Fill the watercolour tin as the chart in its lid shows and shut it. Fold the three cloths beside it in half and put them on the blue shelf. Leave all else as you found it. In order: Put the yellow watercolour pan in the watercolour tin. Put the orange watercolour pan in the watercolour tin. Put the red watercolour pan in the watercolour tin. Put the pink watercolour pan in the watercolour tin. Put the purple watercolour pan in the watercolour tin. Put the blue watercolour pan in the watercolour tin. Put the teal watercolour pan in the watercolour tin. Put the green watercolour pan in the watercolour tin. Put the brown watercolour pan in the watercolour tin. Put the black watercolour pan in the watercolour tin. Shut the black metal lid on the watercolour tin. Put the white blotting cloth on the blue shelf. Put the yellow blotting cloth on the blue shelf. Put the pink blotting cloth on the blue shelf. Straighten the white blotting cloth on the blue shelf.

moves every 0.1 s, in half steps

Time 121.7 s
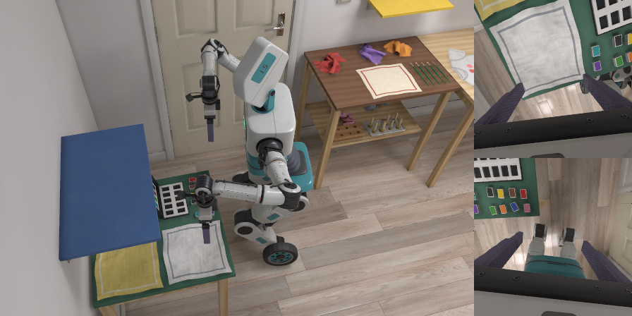C550 R475851590500600500496500600128e475797664 L474870475500600500496500600128e549814473

L500500500500500500496
R495498504499498503500 L497502505500504500500
R489496512497494509500 L496504514500512500488
R479494521492490515500 L491506524500520500500
R473492527488486523500 L488508533500526500492
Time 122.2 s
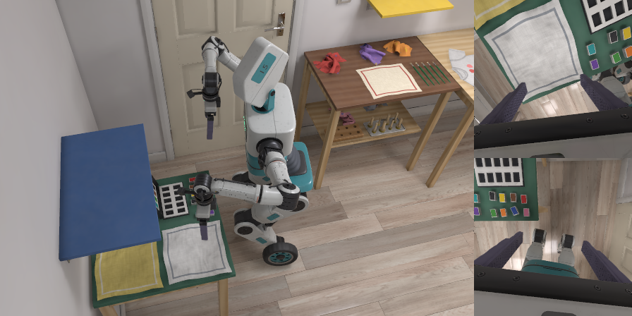C550 R471850594491600495490504599128e476796669 L473871478500600500507500600108e547814473

R469492533487484525500 L485510538500530500500
R467490534487482525500 L485510538500532500492
R467488534487482525500 L485512538500534500500
R467490534490484526500 L485512538500534500492
R469490533490484526500 L486510540502532499500
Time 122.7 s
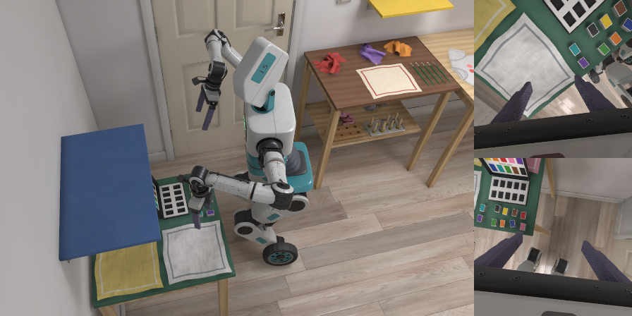C550 R462847603469593480472511595128e478799688 L469874489501600499537500593092e542813473

R468488531487484525500 L485510538503532501492
R469488533487484525500e521526573 L485510538501532502500
R471486533489482525500 L485510538500532500493
R471486533489482525500 L485510538500532500500
R469488533487484525500 L485510538501532502492
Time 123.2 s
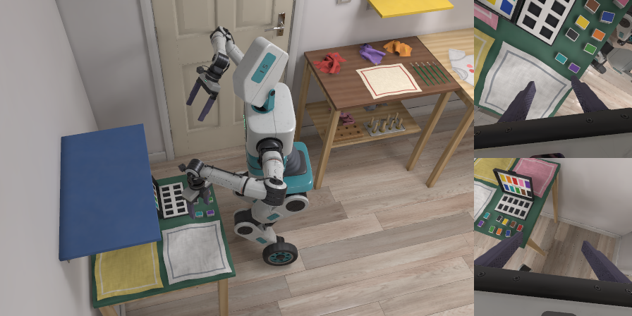C550 R454843612452580463453513588128e483808707 L465877500500600499564500577069e536810474

R471486533488484527500 L485510538503532501500
R471486533487484525500 L485510538502532499492
R470486531487484525500 L485510538500532500500
R471486533487484525500 L486510540501532502492
R472484532487482525500 L485510538501532502500
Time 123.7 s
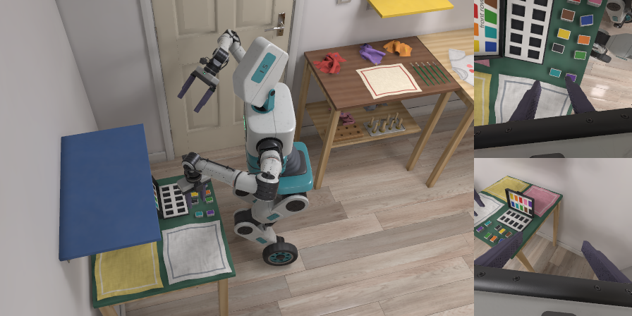C550 R446839621442561446437509577128e494824725 L461879511500600500585500553053e529807477

R472484532487482525500 L485512538500532500492
R472486532488484527500 L485512538500532500500
R475486533488484527500 L487510538500532500496
R479486528490486522500 L488508533502528499500
R482488523493490517500 L489506525502520499500
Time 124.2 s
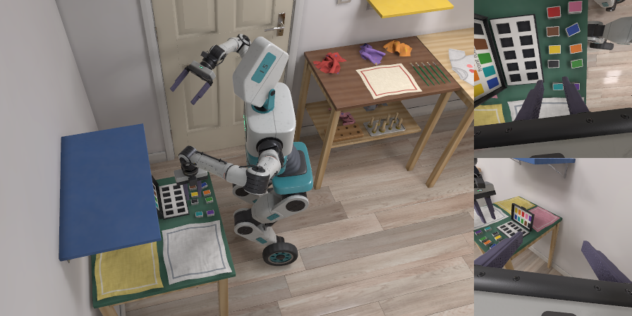C550 R439835629440540431425501566128e510838736 L457882521501600500596499527041e520803481

R489494512495494510500 L494504514501512502500
R496498506 L498502507
hold
hold
L500502500
L500510513
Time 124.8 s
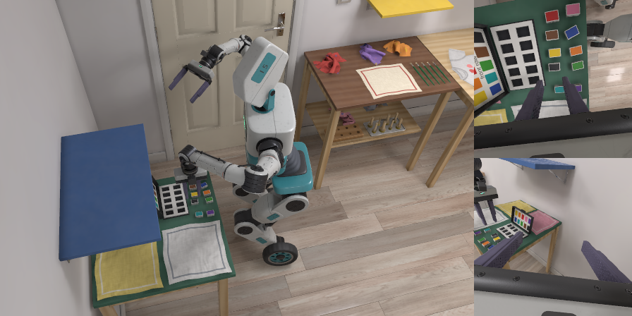C550 R438835630440538430424500565128e513840738 L456883522500600500597500524041e519803482

L499522530500502500497
L499536549500504500500
L498546559500506500500
L497548551
L499544536502504499500e466510511
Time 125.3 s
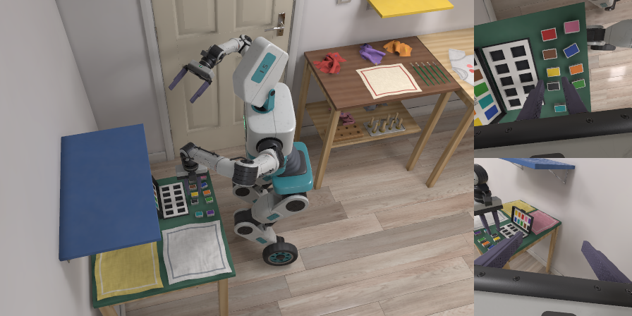C550 R438835631440538430424500565128e513840738 L456893534500600499598500521038e509800489

L500534519e478520497
L500522506e491520490
L500510500
hold
hold
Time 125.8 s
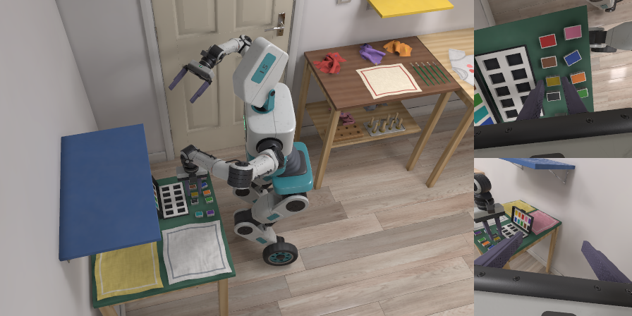C550 R438835630440538430424500565128e513840738 L456898537500600500598500519038e506804488

L500504500
L500508500
L500512500
L500514500
L500514500
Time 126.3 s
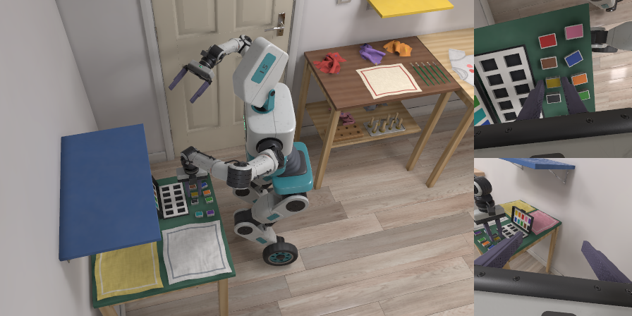C550 R438835630440538430424500565128e513840738 L456901537500600500598500520038e505804488

L500510500
hold
L500502500
L500500500501500502497
hold
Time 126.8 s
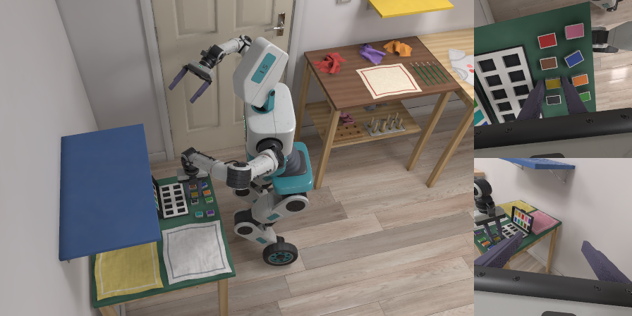C550 R438835630440538430424500565128e513840738 L456902537500600500598500519038e505805488

hold
L500500500500500500497
hold
L500500500500500500497
hold
L500500500500500500497
L500500500500500500497
L500500500500500500497
hold
L500500500500500500497
hold
L500498500
L500490500
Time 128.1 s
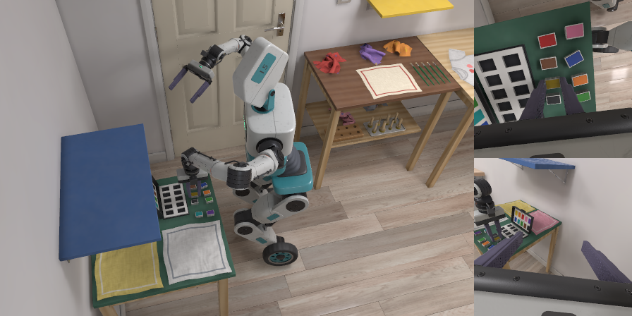C550 R438835630440538430424500565128e513840738 L456902537500600500598500519031e505805488

L497480499
L491472492
L482470483499498498500
L464482465
L446494450500498500500
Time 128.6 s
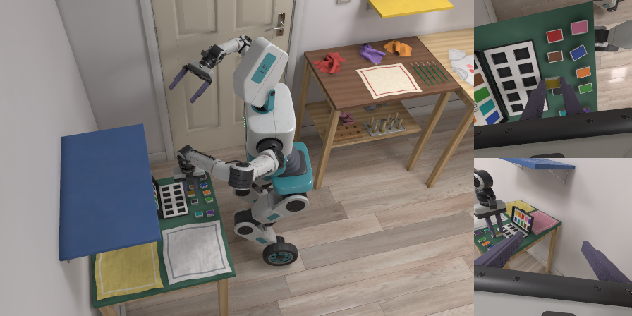C550 R438835630440538430424500565128e513840738 L451895533500600500598500520031e506804487

L437500442500496500500
L436500443500496500500
L437500442498496501500
L440502444499496503500
L452506455
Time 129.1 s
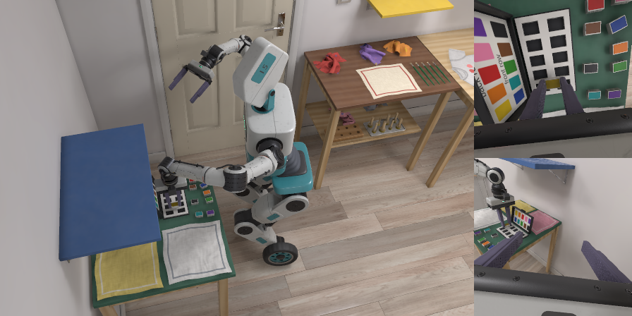C550 R438835630440538430424500565128e513840738 L434896517500600500597499524031e501809487

L467510471
L483512487
L495510497
L500506500498498501500
hold
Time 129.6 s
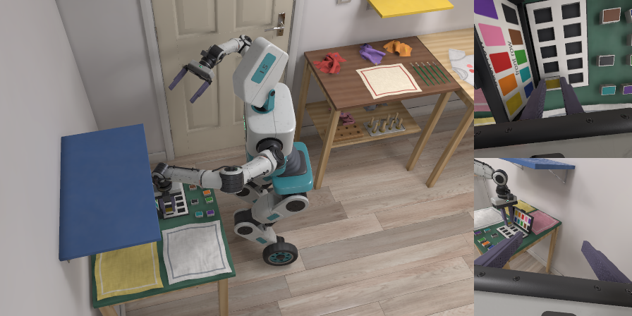C550 R438835630440538430424500565128e513840738 L430898513500600500597500524031e498811488

hold
hold
L500502500
L500506500
hold
L500504500
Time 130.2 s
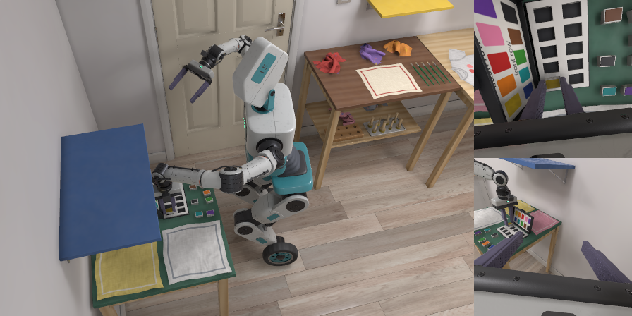C550 R438835630440538430424500565128e513840738 L430899513500600500597500525031e498811488

hold
hold
hold
L501500497
L501502497
hold
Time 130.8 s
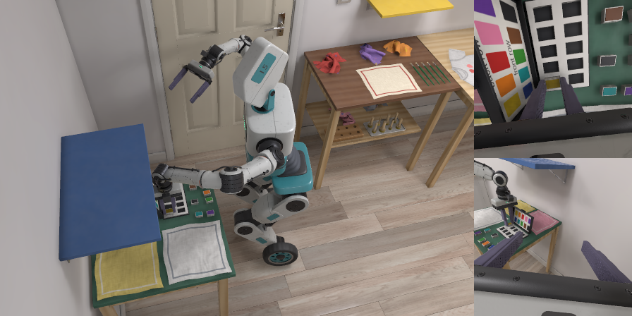C550 R438835630440538430424500565128e513840738 L430900512500600500597500525031e498811488

L500504500
L500506500
L500506500
L500506500
hold
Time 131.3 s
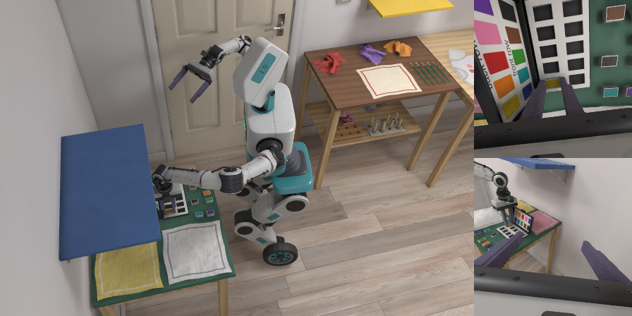C550 R438835630440538430424500565128e513840738 L430901512500600500597500525031e498812488

L500502500
hold
hold
L500504500
L500506500
L500508500
L500510500
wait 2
L500506500
L500502500500500500506
L500500500
hold
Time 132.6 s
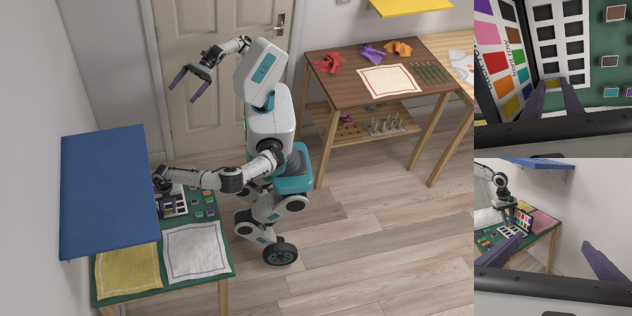C550 R438835630440538430424500565128e513840738 L430901512500600500597500525037e498812488

hold
hold
hold
L500490500
L503482501
L514478510
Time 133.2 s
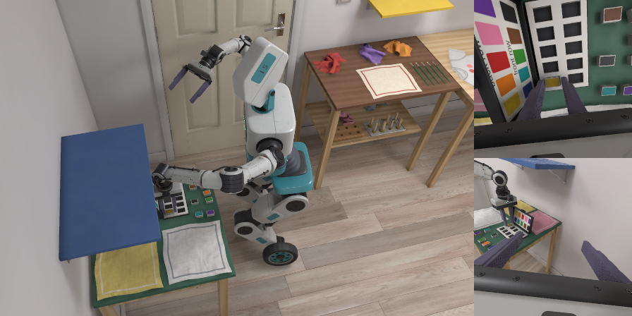C550 R438835630440538430424500565128e513840738 L430898513500600500597500525037e498811488

L529478520
L551486534500498500500
L569496545502496499500
L575500552502494499500
L576500553
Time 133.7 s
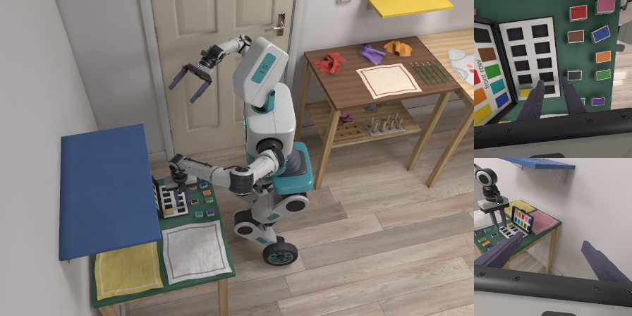C550 R438835630440538430424500565128e513840738 L447896524499600500596501528037e507807485

L577500551499496498500
L577500551499496498500
L575500552501496497500
L572502548501496497500
L553508535
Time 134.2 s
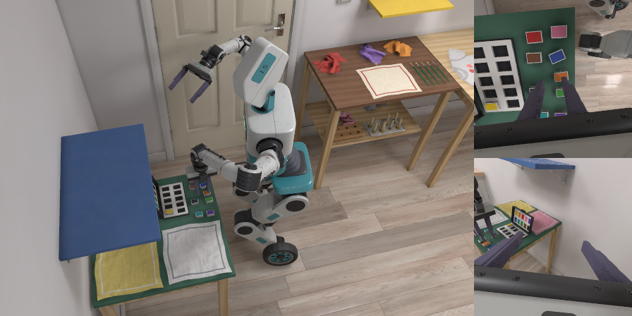C550 R438835630440538430424500565128e513840738 L467896537499600499595501531037e513803484

L530514522
L512520511
L503522503
L500518500
L500514500
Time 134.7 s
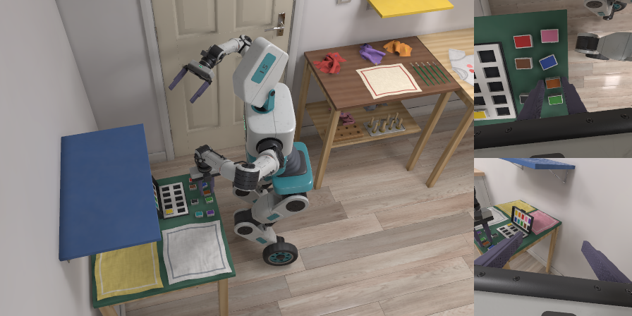C550 R438835630440538430424500565128e513840738 L470901540500600500595500531037e512803485

L500508500
hold
hold
L500500500500498500497
hold
hold
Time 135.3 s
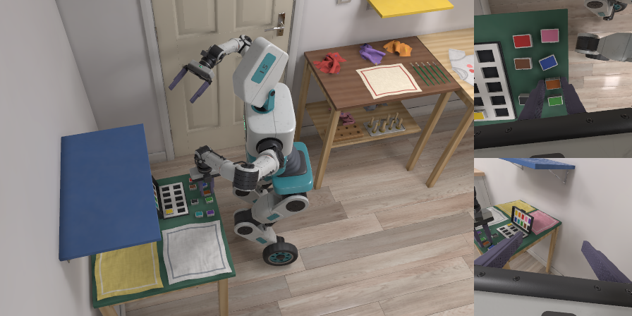C550 R438835630440538430424500565128e513840738 L470902539500600500595500532034e511803485

L500500500500500500497
hold
L500500500500500500497
hold
L500500500500500500497
L500500500500500500497
L500500500500500500497
L500500500500500500497
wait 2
L500490500
L497480499
